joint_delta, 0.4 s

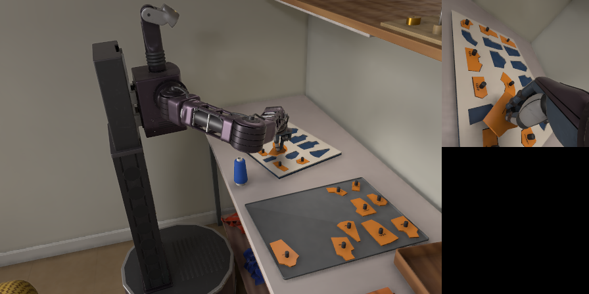R joints 87 67 -102 122 74 -41 10, 437 -158 64, 1 0 -100, 65 76 1, 3, tips 12 29 105, 21 44 106, 5 45 105, -8 36 48, -18 35 44. Torso joints 567. Base. Camera -91 -1298 782, 22 84 -49, 95 -30 -8

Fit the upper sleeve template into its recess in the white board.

R497387515419660492272497t503510497i497492497m500499500r500501499l500500499
